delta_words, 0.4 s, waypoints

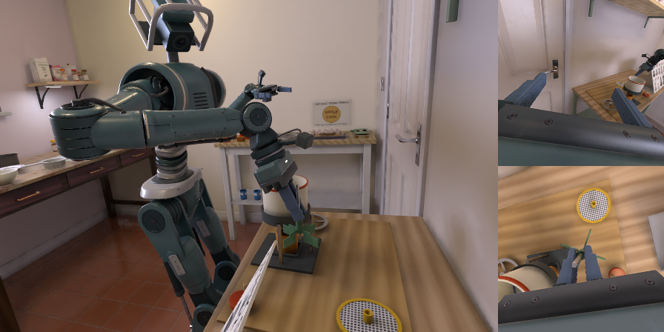R 79 256 543, 37 92 -14, -35 0 -94, 13. L 133 39 1328, 58 7 -81, -81 12 -57, 110. Base. Camera 454, -2 27 96, 100 9 0

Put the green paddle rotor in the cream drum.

R left 2 up 102 away 66 ccw 16 close 13 L right 0 B500500500
